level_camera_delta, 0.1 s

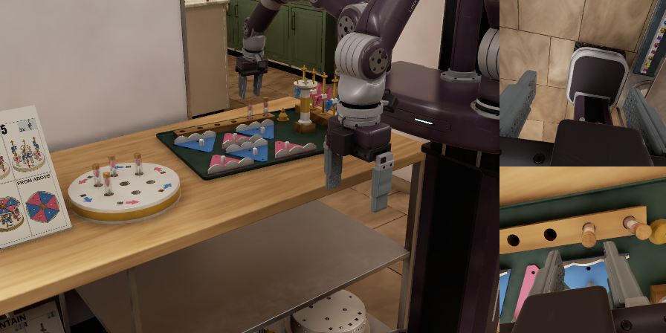R -13 546 1877, -10 98 16, 88 2 48, 44. L 164 422 861, 0 100 0, -58 0 81, 94. Base. Camera 1466, -1 40 92, 100 2 0

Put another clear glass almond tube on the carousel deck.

R505510508502502500500 L500500499 B500500500
